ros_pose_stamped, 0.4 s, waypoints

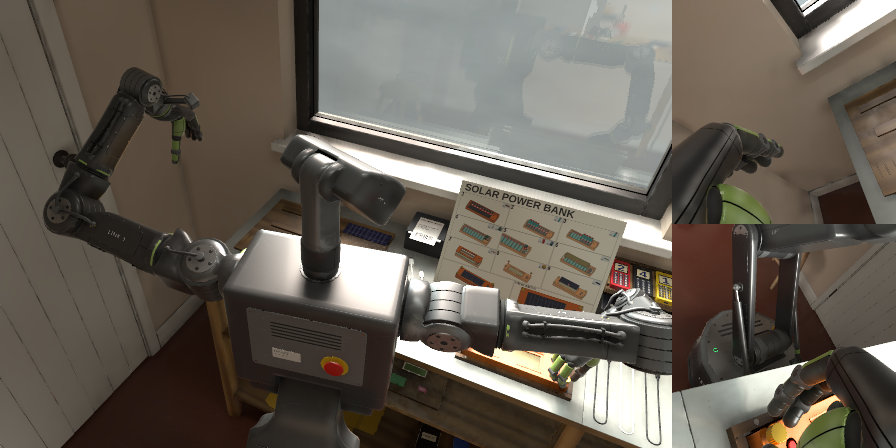R 220 -533 49, -2 3 -100, -49 87 4, 21, tips 15 29 124, 24 65 125, 6 64 125, -10 40 66, -21 39 60. L 401 445 395, 0 0 -100, -100 0 0, 96, tips 15 12 123, 21 -106 124, 4 -106 125, -13 -107 122, -28 -104 102. Base. Camera -556 -154 1006, 77 17 -62, 24 -97 3
right_pose: {position: {x: 0.2203, y: -0.5329, z: 0.0494}, orientation: {x: 0.253, y: -0.967, z: -0.017, w: 0.007}}
right_gripper: {position: 0.0206}
right_thumb: {thumb_x: 0.0151, thumb_y: 0.0290, thumb_z: 0.1244}
right_index: {index_x: 0.0241, index_y: 0.0647, index_z: 0.1253}
right_middle: {middle_x: 0.0058, middle_y: 0.0645, middle_z: 0.1254}
right_ring: {ring_x: -0.0098, ring_y: 0.0401, ring_z: 0.0661}
right_little: {little_x: -0.0213, little_y: 0.0389, little_z: 0.0596}
left_pose: {position: {x: 0.4011, y: 0.4448, z: 0.3951}, orientation: {x: 0.707, y: -0.707, z: 0.000, w: 0.000}}
left_gripper: {position: 0.0960}
left_thumb: {thumb_x: 0.0151, thumb_y: 0.0120, thumb_z: 0.1231}
left_index: {index_x: 0.0211, index_y: -0.1056, index_z: 0.1242}
left_middle: {middle_x: 0.0040, middle_y: -0.1062, middle_z: 0.1253}
left_ring: {ring_x: -0.0125, ring_y: -0.1069, ring_z: 0.1215}
left_little: {little_x: -0.0281, little_y: -0.1044, little_z: 0.1022}
base: {forward: 0.0000, left: 0.0000, turn_left: 0.000}

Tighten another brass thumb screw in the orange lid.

right_pose: {position: {x: 0.2217, y: -0.5305, z: 0.0514}, orientation: {x: 0.557, y: -0.830, z: -0.011, w: 0.010}}
right_gripper: {position: 0.0202}
right_thumb: {thumb_x: 0.0151, thumb_y: 0.0281, thumb_z: 0.1245}
right_index: {index_x: 0.0241, index_y: 0.0646, index_z: 0.1253}
right_middle: {middle_x: 0.0058, middle_y: 0.0653, middle_z: 0.1254}
right_ring: {ring_x: -0.0098, ring_y: 0.0400, ring_z: 0.0657}
right_little: {little_x: -0.0208, little_y: 0.0390, little_z: 0.0591}
base: {forward: 0.0001, left: 0.0003, turn_left: 0.000}
